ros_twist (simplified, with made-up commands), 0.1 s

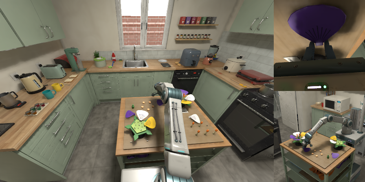R 725 -206 33, -1 -44 -90, 100 -1 0, 25. Base. Camera 11 145 707, 81 -5 -59, -6 -100 0

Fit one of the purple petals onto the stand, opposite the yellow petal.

twist: {linear: {x: 0.004, y: -0.004, z: 0.001}, angular: {x: 0.00, y: 0.00, z: 0.00}}
gripper: {position: 0.022}
cmd_vel: {linear: {x: 0.000, y: 0.000}, angular: {z: 0.00}}
